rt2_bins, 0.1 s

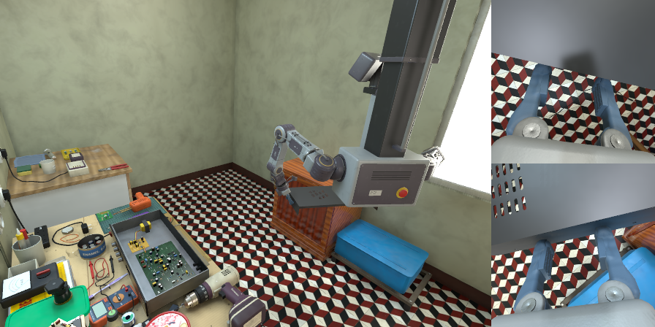R 377 -256 28, -6 69 -72, 100 8 -1, 45. L 336 253 31, 4 -48 -88, -100 -8 0, 45. Base. Camera -887 649 758, 92 -10 -38, -9 -100 4

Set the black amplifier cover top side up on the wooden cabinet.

0 128 128 128 128 128 128 96 128 128 128 128 128 128 96 152 140 122
